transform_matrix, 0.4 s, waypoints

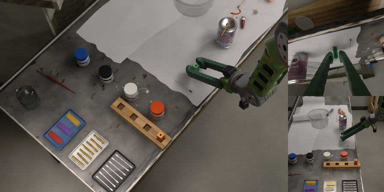R 725 256 49, 62 45 -64, -59 80 0, 24. Camera -1 422 1433, 42 2 -91, -7 -100 -5
matrix: -0.515 -0.595 0.617 0.725 -0.385 0.804 0.453 0.256 -0.765 -0.004 -0.644 0.049; gripper: 0.024

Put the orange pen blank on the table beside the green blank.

matrix: -0.515 -0.597 0.615 0.725 -0.387 0.802 0.455 0.256 -0.765 -0.004 -0.644 0.049; gripper: 0.036
